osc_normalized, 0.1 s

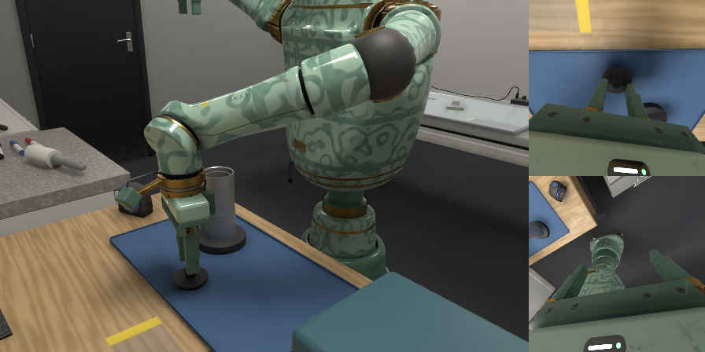R 353 -212 415, 0 0 -100, 0 -100 0, 110. L 528 314 46, -1 0 -100, 0 -100 0, 33. Base. Camera 670 907 426, -39 -84 -37, -91 42 0

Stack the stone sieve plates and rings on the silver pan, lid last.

[0.000, 0.000, 0.000, 0.000, 0.000, 0.000, -1.00, 0.004, -0.001, -0.033, 0.000, 0.000, 0.000, 0.41, 0.000, 0.000, 0.000]
